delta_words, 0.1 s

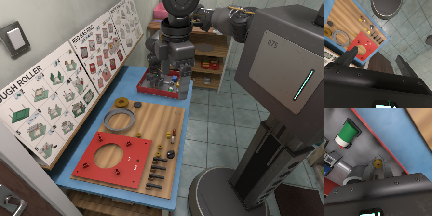R -41 742 984, 0 100 0, -71 0 -70, 24. L 31 292 413, 0 100 0, 33 0 -94, 110. Base. Camera 779, 0 69 73, 100 0 0

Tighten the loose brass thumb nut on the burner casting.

R up 1 ccw 1 open 15 L right 0 B500500500
